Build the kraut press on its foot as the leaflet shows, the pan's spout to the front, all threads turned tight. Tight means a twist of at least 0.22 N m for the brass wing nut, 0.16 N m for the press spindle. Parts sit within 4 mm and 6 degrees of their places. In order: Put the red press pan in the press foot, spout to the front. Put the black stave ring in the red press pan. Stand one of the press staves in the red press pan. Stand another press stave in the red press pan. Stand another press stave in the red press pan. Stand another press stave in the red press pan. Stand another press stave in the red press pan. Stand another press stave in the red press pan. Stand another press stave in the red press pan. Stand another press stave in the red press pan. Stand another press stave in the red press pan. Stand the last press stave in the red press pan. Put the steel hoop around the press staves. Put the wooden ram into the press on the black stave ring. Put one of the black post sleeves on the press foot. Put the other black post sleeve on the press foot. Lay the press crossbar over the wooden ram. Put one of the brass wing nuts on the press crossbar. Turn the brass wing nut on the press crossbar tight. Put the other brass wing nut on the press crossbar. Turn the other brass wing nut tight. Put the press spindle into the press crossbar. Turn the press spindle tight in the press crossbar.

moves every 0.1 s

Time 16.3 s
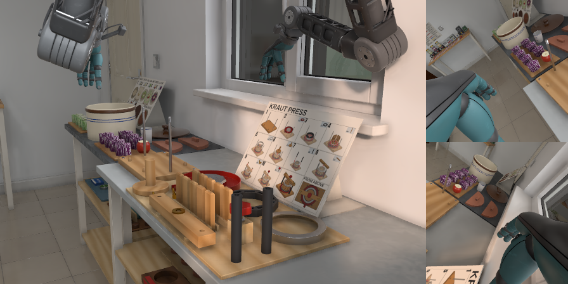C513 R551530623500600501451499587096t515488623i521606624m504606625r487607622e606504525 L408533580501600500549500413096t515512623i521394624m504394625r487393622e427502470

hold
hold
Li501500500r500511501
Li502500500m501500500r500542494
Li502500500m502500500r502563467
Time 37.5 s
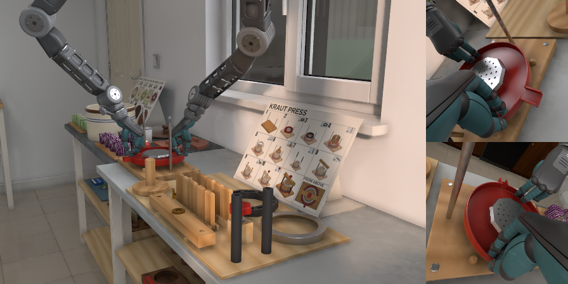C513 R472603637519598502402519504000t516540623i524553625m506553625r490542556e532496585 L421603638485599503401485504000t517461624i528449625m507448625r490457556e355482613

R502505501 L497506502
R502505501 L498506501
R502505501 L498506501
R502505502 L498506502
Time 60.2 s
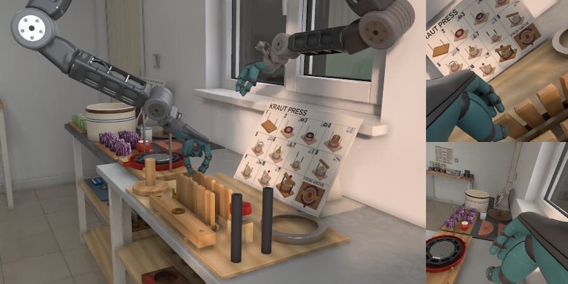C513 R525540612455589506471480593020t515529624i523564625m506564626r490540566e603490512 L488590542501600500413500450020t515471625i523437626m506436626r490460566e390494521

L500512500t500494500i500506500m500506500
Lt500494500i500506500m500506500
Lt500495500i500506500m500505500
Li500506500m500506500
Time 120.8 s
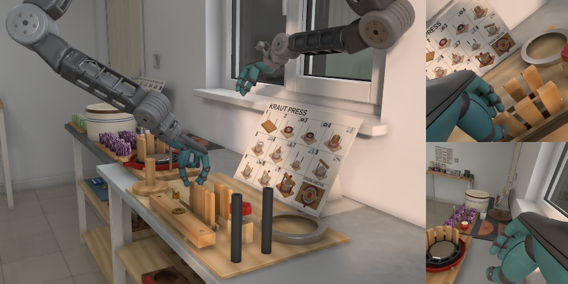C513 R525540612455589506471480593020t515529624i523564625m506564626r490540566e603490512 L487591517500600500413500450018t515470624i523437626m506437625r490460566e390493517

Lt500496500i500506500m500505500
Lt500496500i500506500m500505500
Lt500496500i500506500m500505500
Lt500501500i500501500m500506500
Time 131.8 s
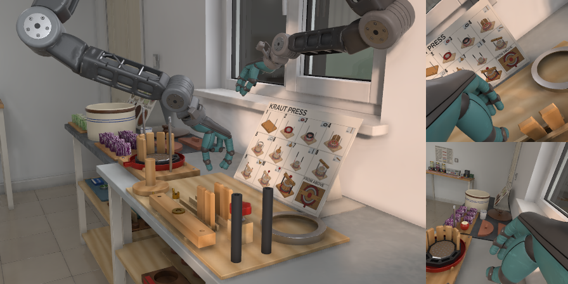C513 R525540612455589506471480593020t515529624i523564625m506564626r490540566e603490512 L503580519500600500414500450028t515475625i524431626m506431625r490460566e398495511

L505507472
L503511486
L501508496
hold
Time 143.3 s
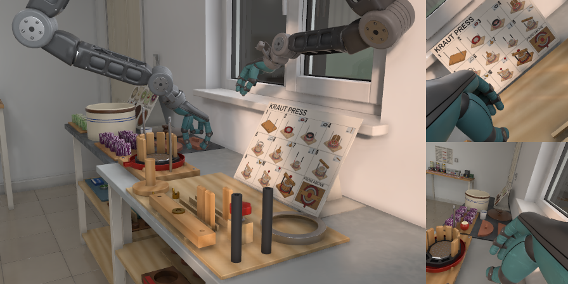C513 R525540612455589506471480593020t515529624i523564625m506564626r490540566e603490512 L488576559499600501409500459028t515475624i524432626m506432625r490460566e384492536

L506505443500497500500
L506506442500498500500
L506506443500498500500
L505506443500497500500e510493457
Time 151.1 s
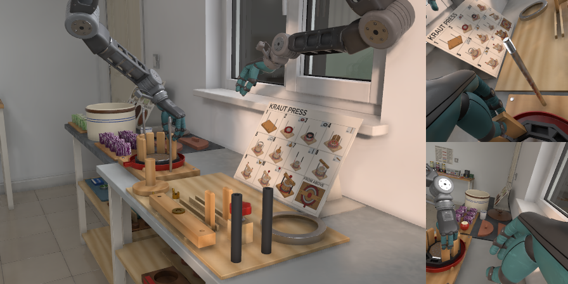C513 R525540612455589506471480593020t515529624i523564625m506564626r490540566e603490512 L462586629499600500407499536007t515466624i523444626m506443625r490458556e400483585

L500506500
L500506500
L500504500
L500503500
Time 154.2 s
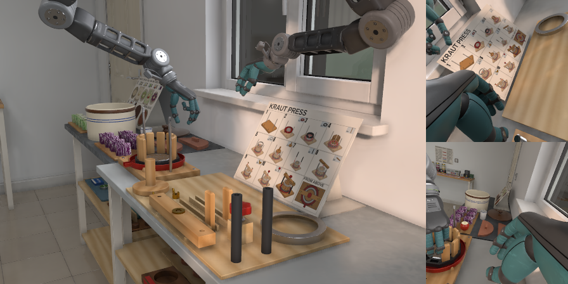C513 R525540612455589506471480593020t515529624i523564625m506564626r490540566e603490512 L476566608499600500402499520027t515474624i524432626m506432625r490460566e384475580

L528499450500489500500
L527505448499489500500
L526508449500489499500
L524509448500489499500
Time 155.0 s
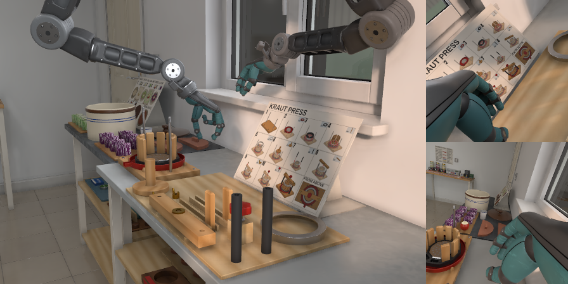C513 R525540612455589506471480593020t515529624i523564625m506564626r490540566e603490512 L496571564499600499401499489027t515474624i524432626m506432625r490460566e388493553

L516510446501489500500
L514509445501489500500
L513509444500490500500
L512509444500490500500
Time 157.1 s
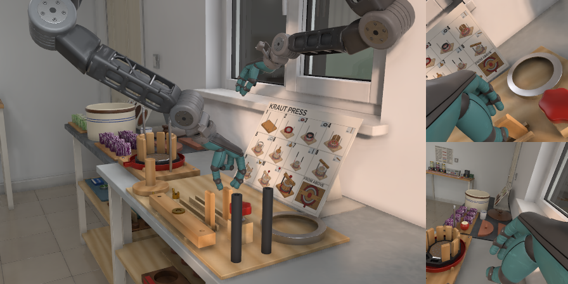C513 R525540612455589506471480593020t515529624i523564625m506564626r490540566e603490512 L510589504500600500413500450025t515473624i524433626m506433625r490460566e413491491

L500512500t500496500i500506500m500505500
L500506500t500497501i500506500m500505500
Lt500497501i500506500m500505500
L500500500t500496500i500506500m500505500
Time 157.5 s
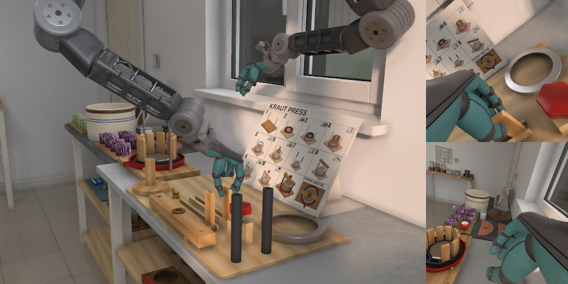C513 R525540612455589506471480593020t515529624i523564625m506564626r490540566e603490512 L510592504500600500413500450013t515469625i524441626m506440626r490460566e414491492

Lt500494500i500506500m500505500
Lt500498500i500504500m501505500
Lt501496499i499503499m500501499
Lt501489497i499505498m500503498r500500499
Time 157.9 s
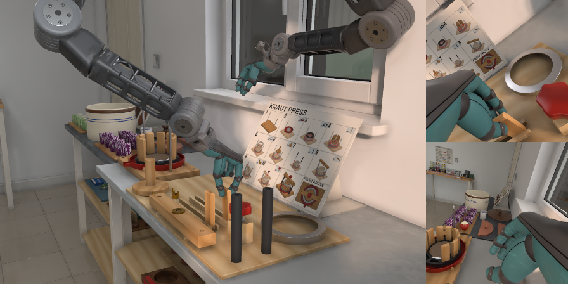C513 R525540612455589506471480593020t515529624i523564625m506564626r490540566e603490512 L510592504500600500413500450009t515468625i524445626m506444626r490460566e414491492

Lt502484495i498507497m499505497r500500497
Lt502483494i498508497m500506497
Lt502483494i498510496m500508496r500500497
L500499500r500500497
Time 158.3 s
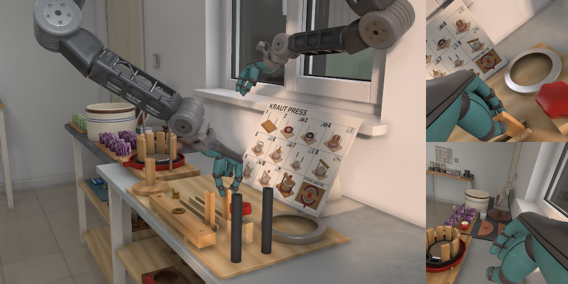C513 R525540612455589506471480593020t515529624i523564625m506564626r490540566e603490512 L510592504500600500413500450007t515466625i524444626m507443625r490460562e414491492

L500492500m499508497
L500484500r500500497
L496478504500502500500
L491475510500504500500i498509497r500499497
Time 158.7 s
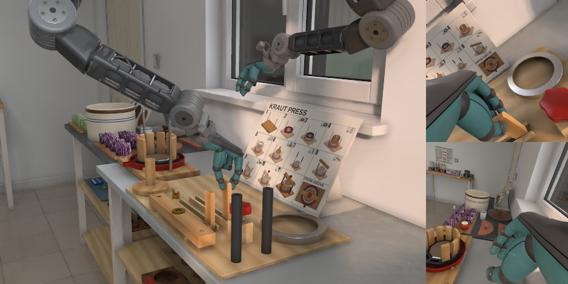C513 R525540612455589506471480593020t515529624i523564625m506564626r490540566e603490512 L509586505500600500413500451007t515466625i524445626m506444626r490460559e411490491

L483479521500509500500e467503525
L475486532500513500500e459508545
L468489542500517500500r500499499
L466488544500518500500
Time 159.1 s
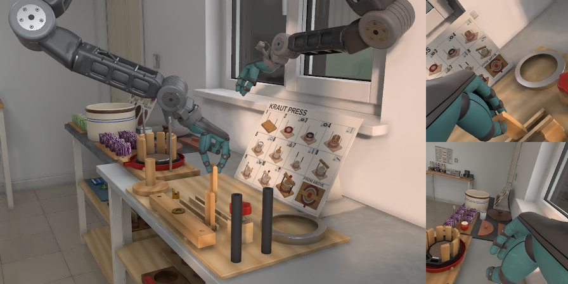C513 R525540612455589506471479593020t515529624i523564625m506564626r490540566e603490512 L499579516500600500406500467007t515466625i524445626m506444626r490458557e395492507

L466488545500519500500
L466488545500519500500r499499499
L466488546500519501500
L467488545499518501500
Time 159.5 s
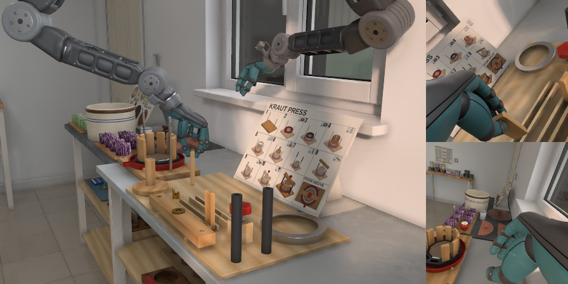C513 R525540612455589506471479593020t515529624i523564625m506564626r490540566e603490512 L485574535500600501400500495007t515466625i524445626m506444626r489457556e379488537

L469488545499518500500
L469488545499518500500
L470488546499518500500e489464555
L472489546499518500500e493465547
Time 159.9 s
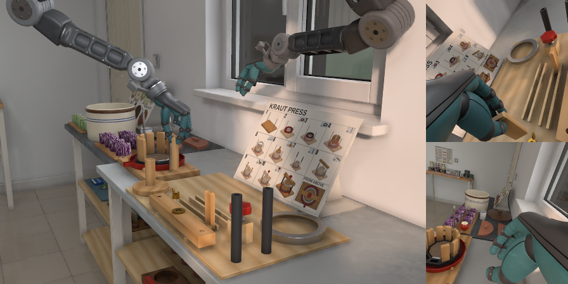C513 R525540612455589506471479593020t515529624i523564625m506564626r490540566e603490512 L471569554500600501402500521007t515466625i524445626m506444626r489457555e371474562

L473489546499518501500
L474489547500519501500
L475488548500519500500
L476489549499519500500
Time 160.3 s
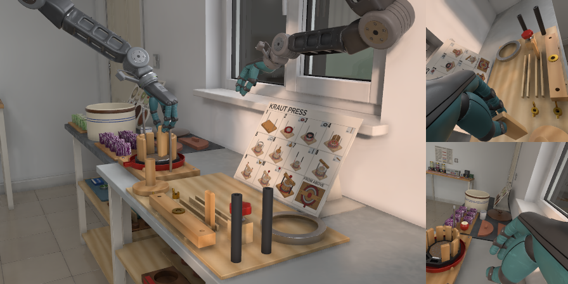C513 R525540612455589506471479593020t515529624i523564625m506564626r490540566e603490512 L460564573500600501411499546007t515466625i524445626m506444626r489457555e370461577

L479489551499519500500
L484489554499519500500
L490489555500519500500
L496490556500519500500
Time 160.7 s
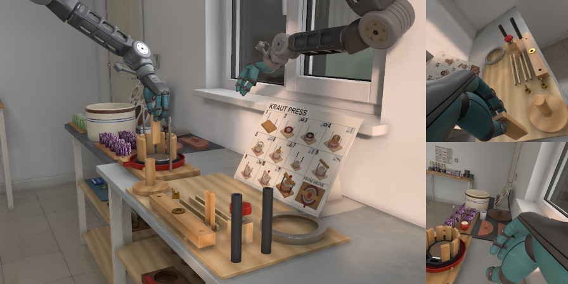C513 R525540612455589506471479593020t515529624i523564625m506564626r490540566e603490512 L452560596501600501427500569007t515466625i524445626m506444626r489457555e373458583

L502492554500517501500
L507494552500515501500e533505528
L508505543500513501500
L506520531500509501500
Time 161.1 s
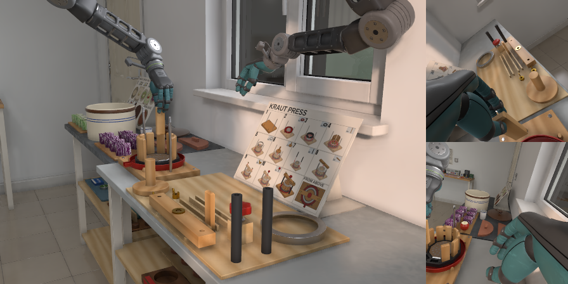C513 R525540612455589506471479593020t515529624i523564625m506564626r490540566e603490512 L454558617501600500445500584007t515466625i524445626m506444626r489457555e386460594

L503537516500505501500
L501547507501502500500
L501544501
L500533499
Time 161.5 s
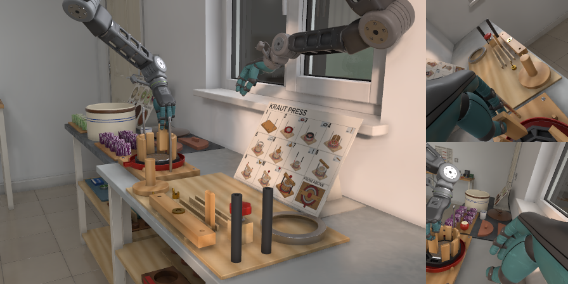C513 R525540612456589506471480593020t515529624i523564625m506564626r490540566e603490512 L455575621501600500449501586007t515466625i524445626m506444626r489457555e399471596

L500518501e512507501
L499507500
hold
hold
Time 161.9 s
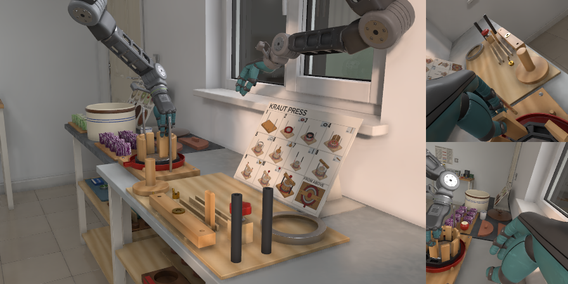C513 R525540612455589506471480593020t515529624i523564625m506564626r490540566e603490512 L455580621501600501449500586007t515466625i524445626m506444626r489457555e401472596

L500500500
L501501500499499500500
L502502499499497499500
L502503498499497498500
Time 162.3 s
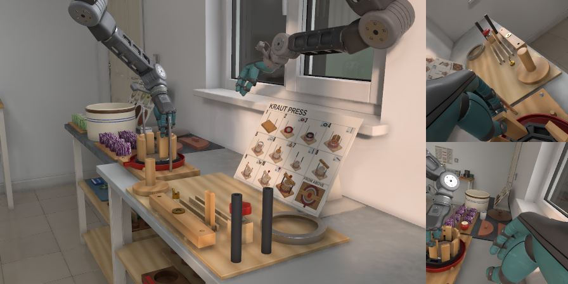C513 R525540612455589506471480593020t515529624i523564625m506564626r490540566e603490512 L455581621501600500447501585007t515466625i524445626m506444626r489457555e402473595

L500504499499498499500
L500505500t503484495i498510496
L501505500
L500506500
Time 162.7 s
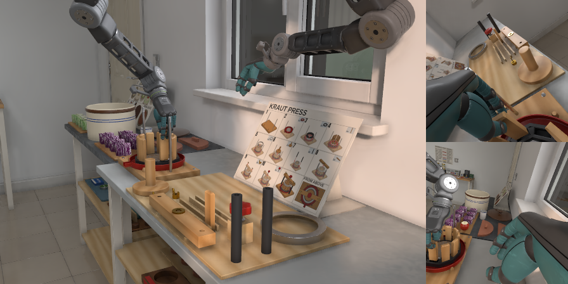C513 R525540612455589506471480593020t515529624i523564625m506564626r490540566e603490512 L455583621502600499446502584007t515466625i525445626m506444626r489457555e403474595

L500506500
L500506499
L500506500
L500506500
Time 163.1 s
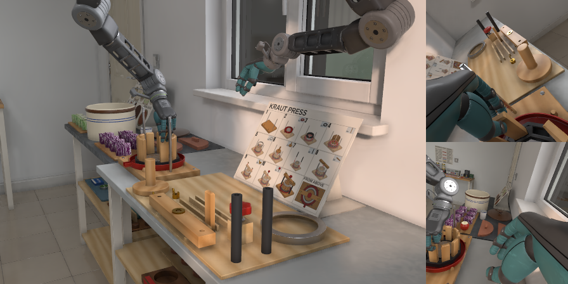C513 R525540612455589506471480593020t515529624i523564625m506564626r490540566e603490512 L455585621502600499446502584007t515466625i525445626m506444626r489457555e405476594

L500505500
L500505500
L500506500
L500506500
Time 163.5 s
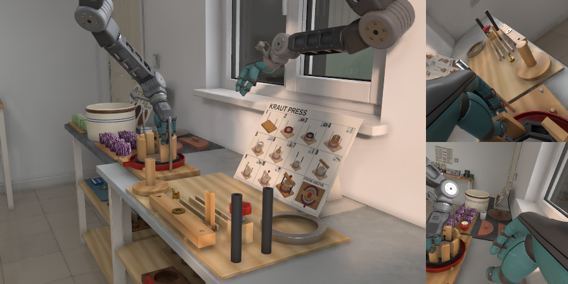C513 R525540612455589506471480593020t515529624i523564625m506564626r490540566e603490512 L455588621502600499446502584007t515466625i525445626m506444626r489457555e407477594

L500504500
hold
L500500499
hold
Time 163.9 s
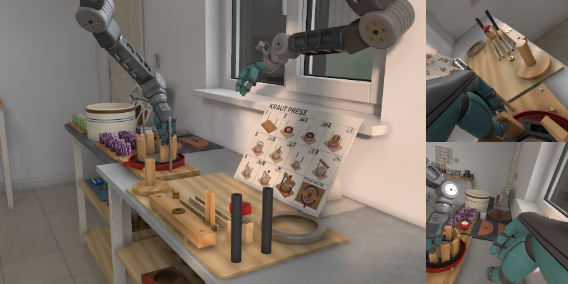C513 R525540612455589506471480593020t515529624i523564625m506564626r490540566e603490512 L455588621502600499446502584007t515466625i525445626m506444626r489457555e407478594

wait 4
Lt502491498i498505499m500505498
Lt500499500i500501500m500501500
Lt500502500i500498500m500498500
Lt500503500i501495500m500496500
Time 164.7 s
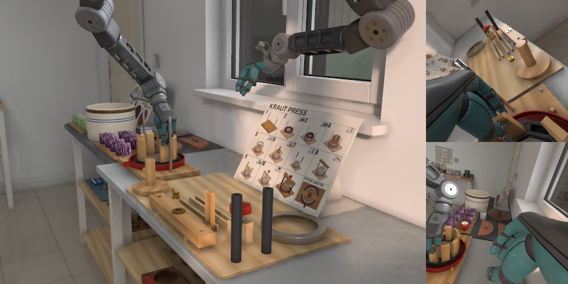C513 R525540612455589506471480593020t515529624i523564625m506564626r490540566e603490512 L455588621502600499446502584011t515469625i525444626m506442626r489457555e407478594

Lt500508499i502485500m500490499r500501502
Lt500508499i499489499m500490499r500501505
Lt500503500i498494499
Lm500498500r501501505
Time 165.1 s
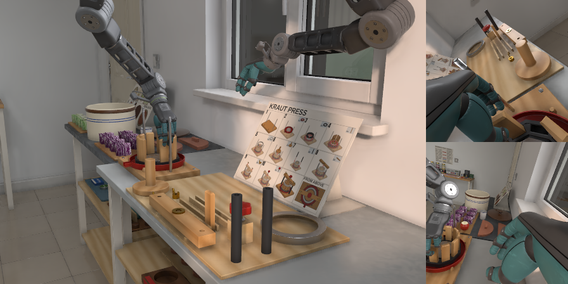C513 R525540612455589506471480593020t515529624i523564625m506564626r490540566e603490512 L455588621502600499446502584028t515475625i524432625m507432625r489458560e407478594

L500496500t500498500r501501505
L500488500r500501505
L499476501r500501503
L499461501
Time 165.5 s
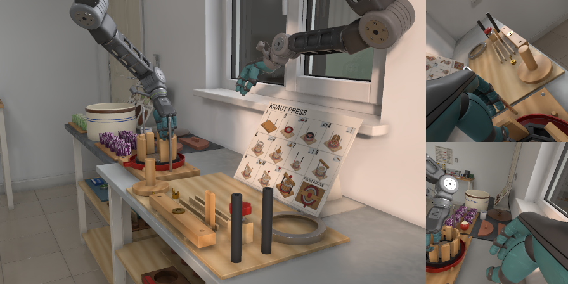C513 R525540612455589506471480593020t515529624i523564625m506564626r490540566e603490512 L455581621502600499446502584026t515474624i524432625m507433625r490460566e403475594

L500451500
L500446499499499500500e468470503
L502451493499497499500t500501500i500499500m500499500e471473500
L505462485499494499500e474479495
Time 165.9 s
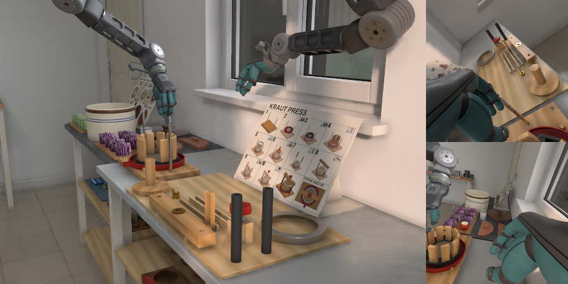C513 R525540612455589506471479593020t515529624i523564625m506564626r490540566e603490512 L456560619503600499443502582027t515474624i524432625m507432625r490460566e389463595

L510478472499490500500
L514493460499486500500
L516503451499484500500
L517508448500482500500
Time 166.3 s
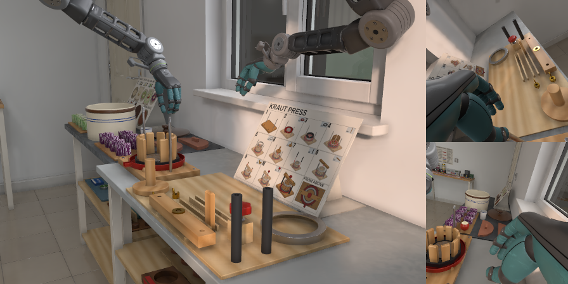C513 R525540612455589506471480593020t515529624i523564625m506564626r490540566e603489512 L462557602502600499428502569028t515475624i524431625m507432625r490460566e380460589

L518510448500481500500
L518512447500482500500e491505488
L518512448500482500500
L518512448500482500500
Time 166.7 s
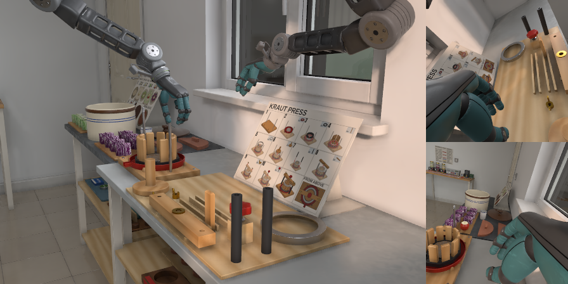C513 R525540612455589506471480593020t515529624i523564625m506564626r490540566e603490512 L470562580501600500412501547028t515475624i524431625m507432625r490460566e376463584

L517512447499481500500
L519512447499481499500
L519512448500482499500
L518512448500482500500
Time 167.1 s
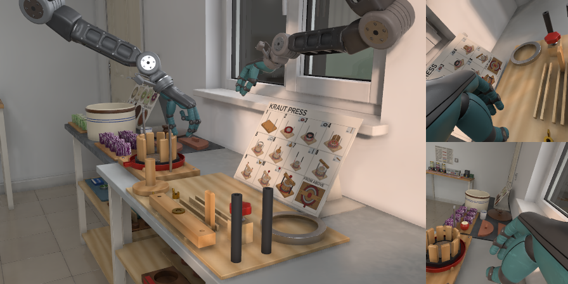C513 R525540612455589506471480593020t515529624i523564625m506564626r490540566e603490512 L478566558502600499403502523028t515475624i524431625m507432625r490460566e376473572

L517512448501481500500
L517512448501481500500
L517513448501481501500
L517513449501482501500
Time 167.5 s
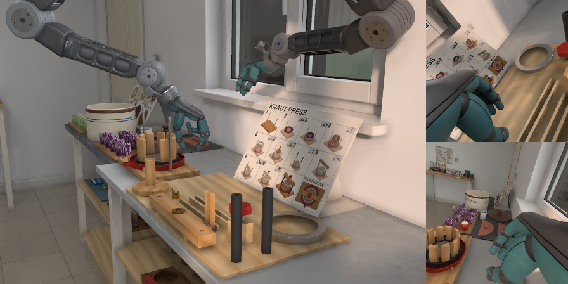C513 R525540612455589506471480593020t515529624i523564625m506564626r490540566e603490512 L485571536501600499400501495028t515475624i524431625m507432625r490460566e377486546

L517513448501482500500
L517513448501482500500
L518513448500482500500
L518513448500482501500
